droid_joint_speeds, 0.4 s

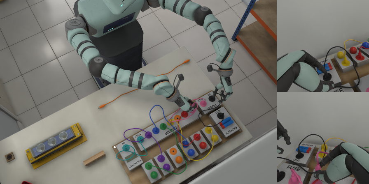R joints 126 33 -91 55 105 -44 91, 768 70 960, 10 66 -75, 99 -15 0, 2, tips 11 28 105, 13 48 106, 5 37 56. L joints 113 52 -63 50 108 -71 61, 799 178 979, 9 -47 -88, -99 -14 -2, 13, tips 13 -21 105, 13 -57 105, 6 -36 62. Torso joints 84. Base. Camera 1042 -359 2180, -34 18 -92, 49 87 -1

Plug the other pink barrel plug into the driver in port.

[-0.01, -0.02, -0.10, 0.04, -0.07, 0.09, 0.10, 1.00, 0.000, 0.000, 0.000, 0.000, -0.003, 0.000, 0.000, 0.000, 0.000, -0.10, -0.01, 0.15, -0.09, 0.13, 0.18, 0.00, 0.95, 0.000, -0.013, -0.002, 0.001, 0.008, -0.001, 0.000, 0.000, 0.000, 0.001, 0.000, 0.000, 0.000]
